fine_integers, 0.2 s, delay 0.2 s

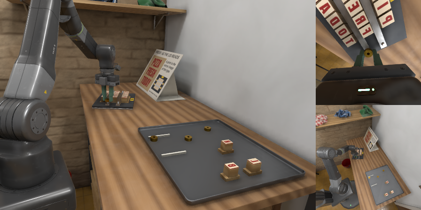R 430 339 49, 0 0 -100, 61 -79 0, 25. Base. Camera 78 -677 365, 51 80 -31, 85 -52 5
42967,33929,4939,29675,10199,12,2545,0,0,0

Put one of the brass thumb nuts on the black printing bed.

42887,33936,4338,30633,6775,0,0,0,-2,0
